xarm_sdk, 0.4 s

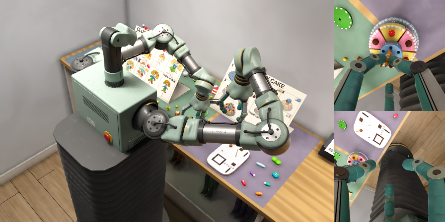R 331 -329 1171, 0 0 -100, -100 -5 0, 53, tips 0 -35 147, 30 17 147, -30 18 146. L 440 -84 899, 6 13 -99, -27 -95 -14, 41, tips 0 7 147, 12 -8 149, -56 -33 147. Base. Camera -528 -752 2018, 54 49 -68, 70 -72 4
right.set_servo_cartesian([330.9, -329.5, 1171.4, -179.7, 0.1, -87.2])
right.set_gripper_position(320)
right.move_thumb(0.0, -34.7, 146.6)
right.move_index(30.2, 17.0, 147.0)
right.move_middle(-29.9, 17.7, 146.4)
left.set_servo_cartesian([440.2, -84.1, 898.7, -171.9, -1.3, -16.2])
left.set_gripper_position(247)
left.move_thumb(0.0, 6.7, 146.9)
left.move_index(11.6, -8.1, 148.8)
left.move_middle(-56.5, -32.6, 146.6)
base.move(0.0, 0.0, 0.0)

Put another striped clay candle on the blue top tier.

right.set_servo_cartesian([331.1, -329.7, 1171.3, -179.7, 0.1, -87.2])
right.set_gripper_position(317)
right.move_thumb(0.0, -34.5, 146.6)
right.move_index(30.3, 17.0, 147.0)
right.move_middle(-30.1, 17.9, 146.4)
left.set_servo_cartesian([441.5, -86.5, 889.9, -171.9, -1.3, -16.2])
left.set_gripper_position(160)
left.move_thumb(0.0, 3.6, 144.9)
left.move_index(7.8, -4.1, 147.0)
left.move_middle(-56.4, -32.5, 146.7)
base.move(0.0, -0.1, 0.0)
